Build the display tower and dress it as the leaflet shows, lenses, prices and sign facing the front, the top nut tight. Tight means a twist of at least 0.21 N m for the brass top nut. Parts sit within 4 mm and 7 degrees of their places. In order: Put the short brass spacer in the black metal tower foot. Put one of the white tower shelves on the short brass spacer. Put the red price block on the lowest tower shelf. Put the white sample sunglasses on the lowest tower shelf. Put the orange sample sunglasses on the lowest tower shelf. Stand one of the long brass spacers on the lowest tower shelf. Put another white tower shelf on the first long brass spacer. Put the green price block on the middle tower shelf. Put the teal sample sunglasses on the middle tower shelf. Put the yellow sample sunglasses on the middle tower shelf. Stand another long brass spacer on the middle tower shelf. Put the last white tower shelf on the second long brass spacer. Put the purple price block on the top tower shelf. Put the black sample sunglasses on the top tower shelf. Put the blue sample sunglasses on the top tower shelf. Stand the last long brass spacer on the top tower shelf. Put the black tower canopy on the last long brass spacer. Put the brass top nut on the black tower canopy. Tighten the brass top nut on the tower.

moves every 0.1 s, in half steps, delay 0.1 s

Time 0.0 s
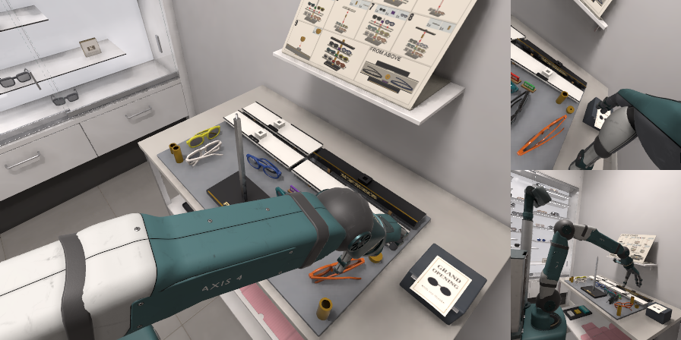C546 R544628320500600500589500545096t515488623i521606624m504606625e442557265

hold
R500498500
R500490500e500490500
R500480500e500478500
R500470500e500468500
R500462500e500462500
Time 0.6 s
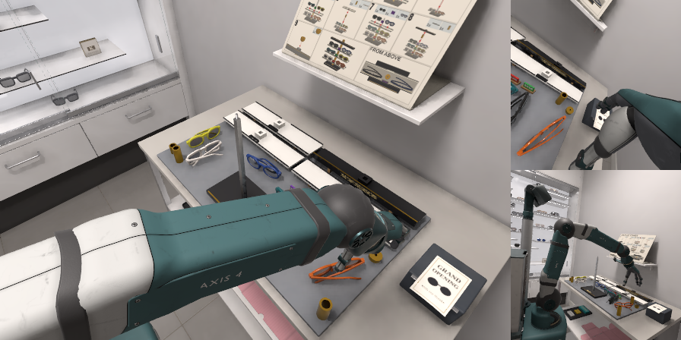C546 R544626320500600500589500545096t515488623i521606624m504606625e442554265

R500452500e500458500
R500448500e497456499
R500452500e500458500
R500456500e500458500
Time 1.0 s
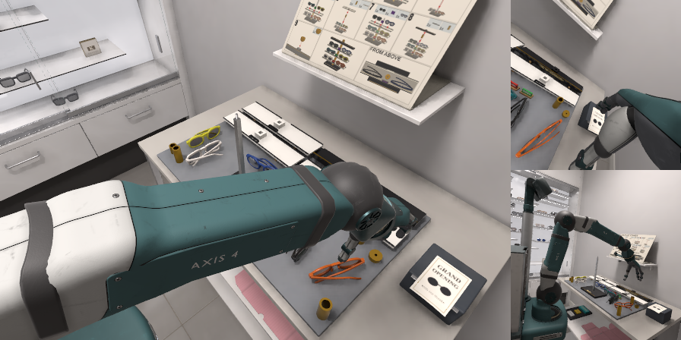C546 R544616320500600500589500545096t515488623i521606624m504606625e442546265

R500458500e500458500
R500458500e500458500
R500458500e500458500
R500460500e500458500
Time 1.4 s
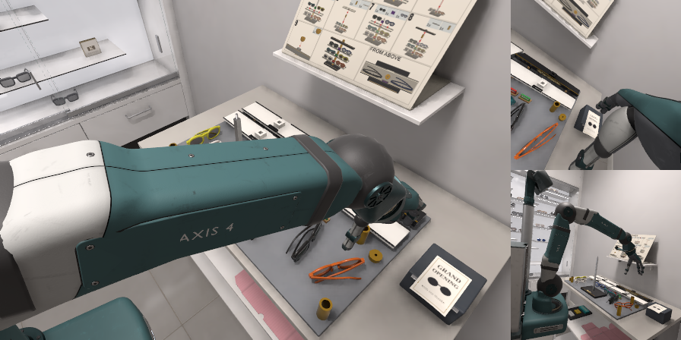C546 R544606320500600500589500545096t515488623i521606624m504606625e442537265

R500458500e500458500
R500458500e500458500
R500458500e500458500
R499460498e500458500
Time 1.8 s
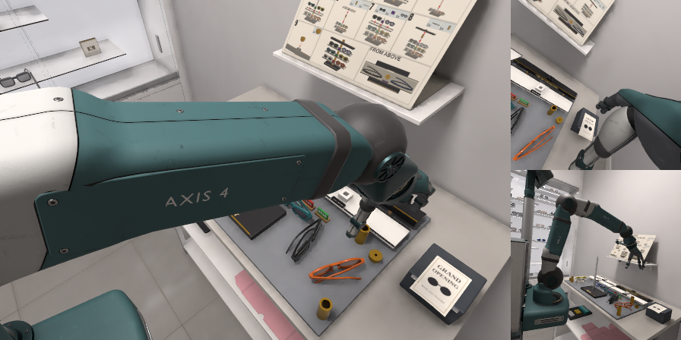C546 R544597320500600500589500545096t515488623i521606624m504606625e442527265

R500458500e500458500
R500458500e500458500
R500458500e500458500
R500458500e500458500
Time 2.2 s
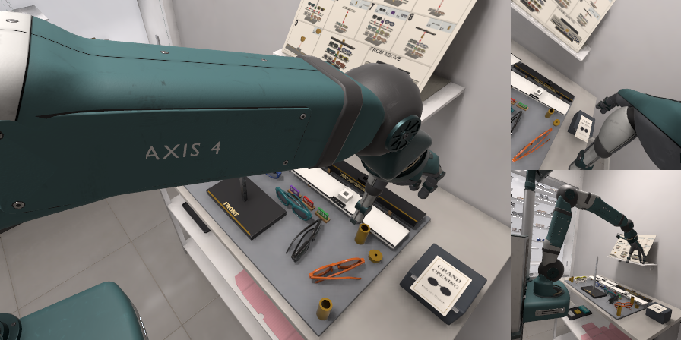C546 R544588320500600500589500545096t515488623i521606624m504606625e442518265

R500460500e500458500
R500458500e500458500
R500460500e500458500
R502458499e500458500
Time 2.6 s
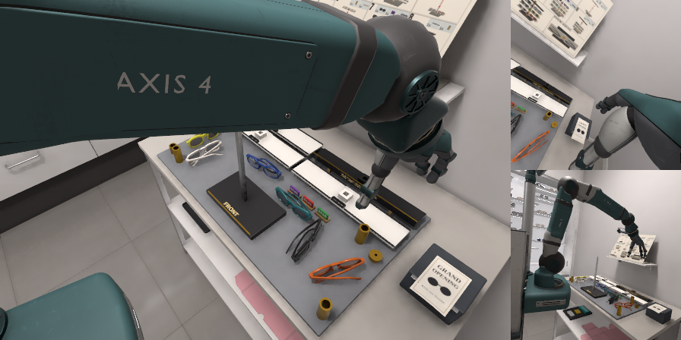C546 R544579320500600500589500545096t515488623i521606624m504606625e442509265

R500462500e502458499
R500470500e503458501
R500482500e503472501
R500492500e500488500
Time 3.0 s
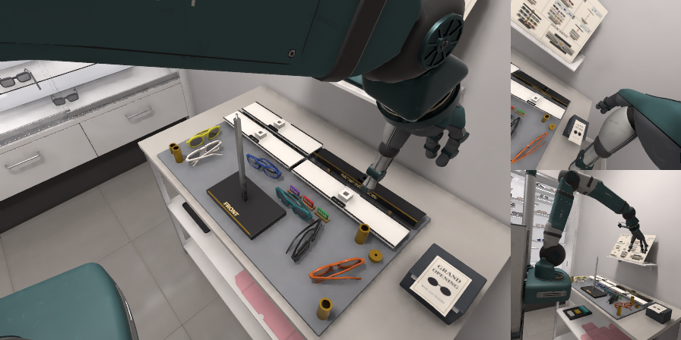C546 R544571320500600500589500545096t515488623i521606624m504606625e442500265

hold
hold
R498506480496500501500t500509501i500491501m500491500
R495518458492500502500t500512501i500488501m500488500
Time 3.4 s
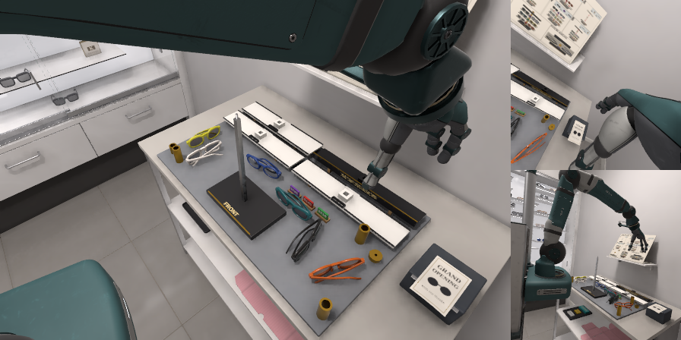C546 R544570320500600500589500545096t515488623i521606624m504606625e443499265

R489532432489502506500t500513501i500487501m500488500
R482542411487502506500t500512500i500489500m500488500
R475550397484502509500t500512500i500489500m500488500
R470556388483502512500t500512500i500490500m500488500
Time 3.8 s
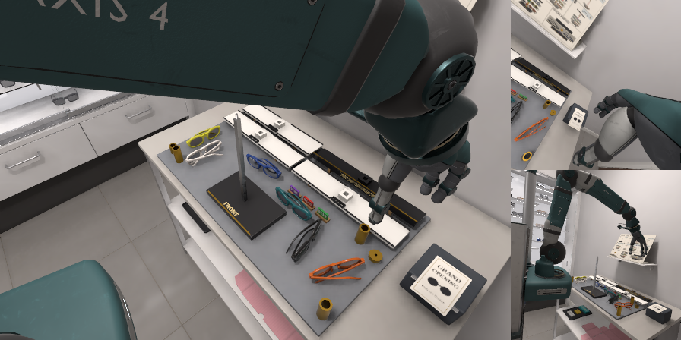C546 R541577307497600493590506544074t515502625i521590626m504592625e439498263

R467558385481502512500t500501500i500499500m500497500
R463558384483500514500t500509500i500495500m500498500
R458556383484500516500t500503500m500495500
R454556383484500516500m500495500
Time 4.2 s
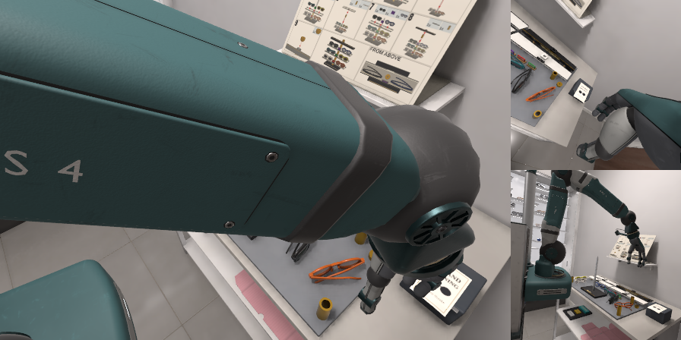C546 R533589284488597481589519541057t515511625i521583626m504583625e435498261

R450552384486500515500t500501500m500499500
R447548382487500517500t501515498i500490499m500496499
R449540388488498514500t500501500i500498500m500498500
R457530400489498512500t500508499i500494499m500495499
